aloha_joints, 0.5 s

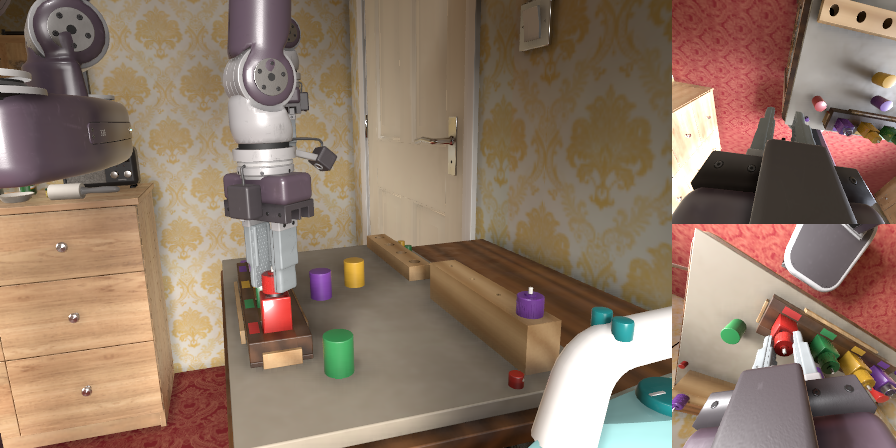R joints -15 40 18 128 0 -5 155, 316 -121 110, 0 0 -100, -64 77 0, 27. L joints 21 22 23 103 0 31 -21, 409 320 228, 1 0 -100, -1 -100 0, 27. Torso joints 806. Base. Camera 262 -658 291, 23 95 -22, 97 -25 -4
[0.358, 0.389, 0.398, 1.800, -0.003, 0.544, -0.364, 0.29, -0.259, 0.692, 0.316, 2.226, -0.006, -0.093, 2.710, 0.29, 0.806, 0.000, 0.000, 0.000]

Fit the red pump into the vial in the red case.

[0.358, 0.388, 0.398, 1.801, -0.003, 0.544, -0.365, 0.29, -0.261, 0.691, 0.327, 2.220, 0.005, -0.096, 2.910, 0.45, 0.806, 0.000, 0.000, 0.000]
